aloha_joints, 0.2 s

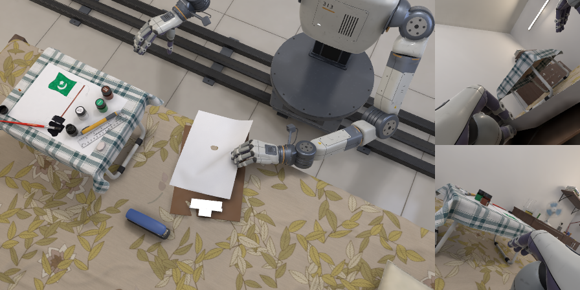R joints 68 109 -73 132 -160 50 -85, 471 -507 685, 56 -15 -81, 67 -49 56, 96, tips 15 -12 123, 21 106 124, 4 106 125, -13 107 122, -28 104 102. L joints 38 10 -41 78 -77 25 106, 641 -116 562, 45 -71 -54, -19 52 -84, 0, tips 14 -43 124, 21 -52 126, 5 -51 128, -13 -47 121, -28 -49 109. Torso joints 283. Camera 1127 91 1876, -34 -20 -92, -46 89 -2
[0.669, 0.168, -0.713, 1.368, -1.340, 0.439, 1.850, 0.00, 0.014, -0.043, 0.124, 0.021, -0.052, 0.126, 0.005, -0.051, 0.128, -0.013, -0.047, 0.121, -0.028, -0.049, 0.109, 1.179, 1.903, -1.266, 2.310, -2.787, 0.867, -1.482, 1.00, 0.015, -0.012, 0.123, 0.021, 0.106, 0.124, 0.004, 0.106, 0.125, -0.013, 0.107, 0.122, -0.028, 0.104, 0.102, 0.283]

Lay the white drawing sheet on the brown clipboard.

[0.684, 0.195, -0.754, 1.373, -1.378, 0.425, 1.909, 0.00, 0.019, -0.073, 0.109, 0.019, -0.035, 0.118, 0.005, -0.039, 0.121, -0.013, -0.048, 0.122, -0.028, -0.050, 0.109, 1.179, 1.903, -1.266, 2.310, -2.788, 0.867, -1.482, 1.00, 0.015, -0.012, 0.123, 0.021, 0.106, 0.124, 0.004, 0.106, 0.125, -0.013, 0.107, 0.122, -0.028, 0.104, 0.102, 0.283]
